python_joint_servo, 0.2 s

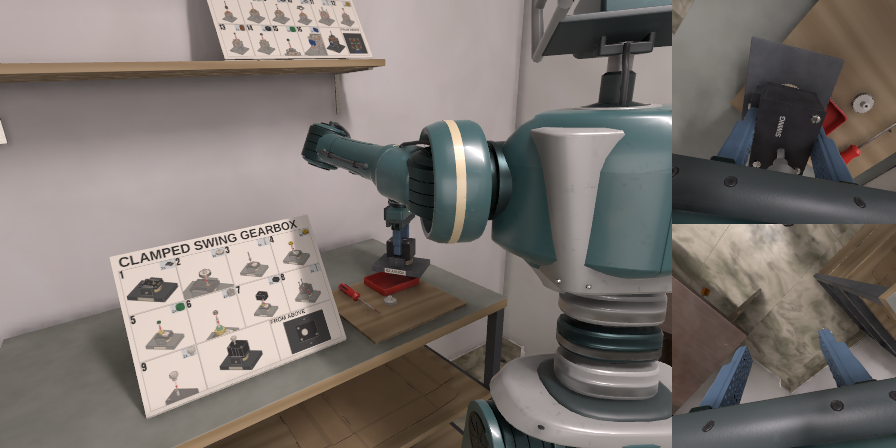R joints 117 53 -125 119 -81 72 -121, 393 -229 178, -1 0 -100, -2 100 0, 70. L joints 100 40 -118 87 -81 69 -72, 518 236 116, 0 0 -100, -90 43 0, 50. Torso joints 482. Base. Camera -549 346 530, 95 6 -30, 5 -100 -6
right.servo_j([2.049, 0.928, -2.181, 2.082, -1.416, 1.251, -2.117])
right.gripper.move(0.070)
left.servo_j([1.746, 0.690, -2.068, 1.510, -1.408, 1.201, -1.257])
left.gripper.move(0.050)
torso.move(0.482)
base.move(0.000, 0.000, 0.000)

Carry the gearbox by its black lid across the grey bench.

right.servo_j([2.051, 0.934, -2.183, 2.089, -1.420, 1.249, -2.114])
left.servo_j([1.756, 0.634, -2.043, 1.579, -1.427, 1.208, -1.259])
left.gripper.move(0.040)
